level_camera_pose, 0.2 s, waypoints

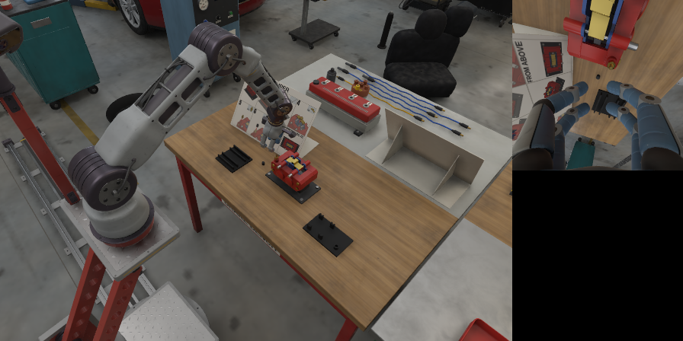R 57 968 1037, -7 97 23, -51 16 -85, 26, tips 19 -21 146, 18 21 147, -18 21 146, -18 -21 146. Base. Camera 1149, 0 74 67, 100 1 0
R514742509493597523449516415026t500500500i500500500m500500500r500500500 B500500500

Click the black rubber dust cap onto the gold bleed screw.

R512745515507595532463532413026i500499500
